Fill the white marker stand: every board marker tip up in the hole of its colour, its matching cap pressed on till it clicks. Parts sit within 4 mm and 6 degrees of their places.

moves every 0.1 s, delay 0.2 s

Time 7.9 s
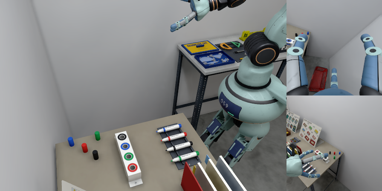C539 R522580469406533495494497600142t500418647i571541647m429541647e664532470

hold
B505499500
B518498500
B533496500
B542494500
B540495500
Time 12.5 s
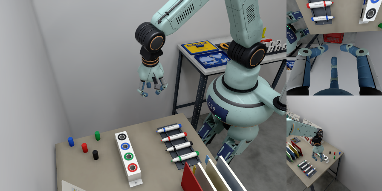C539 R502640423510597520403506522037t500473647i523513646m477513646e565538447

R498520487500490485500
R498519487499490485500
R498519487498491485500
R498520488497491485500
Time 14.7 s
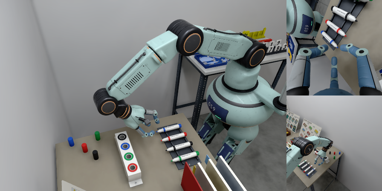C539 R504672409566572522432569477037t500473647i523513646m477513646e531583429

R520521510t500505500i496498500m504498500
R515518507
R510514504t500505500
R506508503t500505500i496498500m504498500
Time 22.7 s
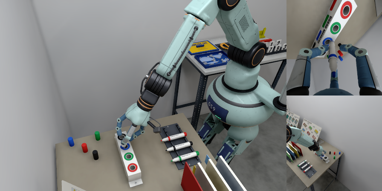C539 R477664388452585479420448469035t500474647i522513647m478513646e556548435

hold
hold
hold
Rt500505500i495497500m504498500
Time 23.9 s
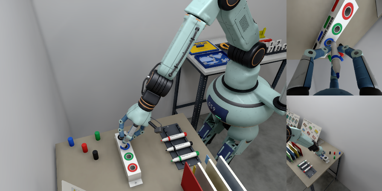C539 R478665388452585479421448469019t500482647i515509648m486508647e556547435

R500492500501500499500m504497500
R498492501502500496500m504497500
R497496500504500492500m504497500
R497498499505500489500m505498500
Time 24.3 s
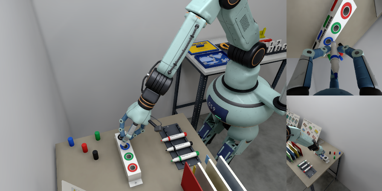C539 R478662389456588481418452468016t500480647i515509647m490505647e557546436

R498498498505500488500m505498500
R498497498505500488500i498499499m502499499
R497497498505500488500t500506498i492496497m506496496
R497497498505500488500t500509496i488493494m509494493
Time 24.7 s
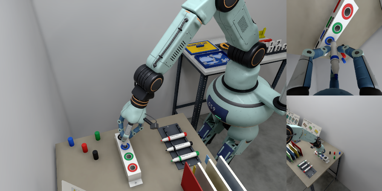C539 R478662388470594487412467465014t500480647i515509647m493504647e554550434

R497498499506500488500t500510496i488493494m510494493
R498498499504500492500i489493494
hold
R500500500500500499500t500509496i489492494
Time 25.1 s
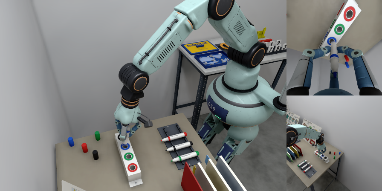C539 R477661388486599494408485464010t500482646i513508646m495503646e549555432

Ri489492493m510494493
Rt500510495
Ri488491493
Rt500511495m511494493
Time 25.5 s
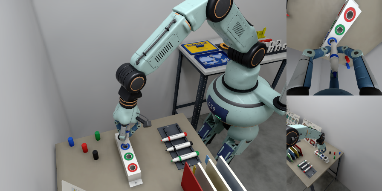C539 R477661388486599494408485464010t500482646i513508646m495503645e549555432

hold
Ri488490492
R498501501500500497500m512493492
R496502501501500493500t500512495i487490492
R495503502501500490500
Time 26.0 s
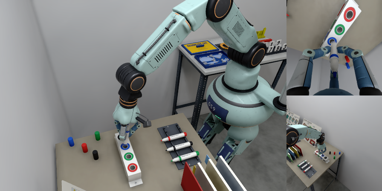C539 R477661388488599494408487463010t500482646i513508646m495503645e548556432

R494504502501500489500t500512494i487489492
R496505501501500493500
R498507500
R500508500
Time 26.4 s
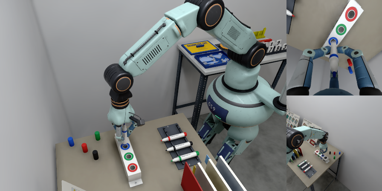C539 R475663389501600496407500464010t500482646i513508646m495502645e542563431

R500508500
R500509500
R500509500
R500506500
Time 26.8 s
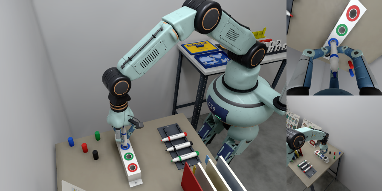C539 R475667389501600496407500463010t500482646i513508646m495503645e541565430

R500502500
hold
hold
hold
R500507500t500512494i487488491
